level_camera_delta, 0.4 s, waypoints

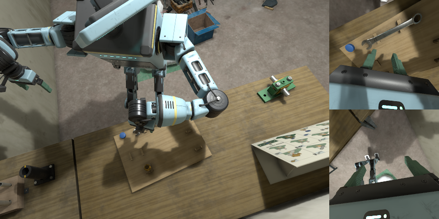R -648 726 461, 0 100 0, -99 0 16, 110. L -156 870 300, 0 100 0, 96 0 -28, 44. Base. Camera 973, -7 91 42, 100 8 0

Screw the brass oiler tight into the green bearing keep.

R500500500 L501502470500414500500 B500500500
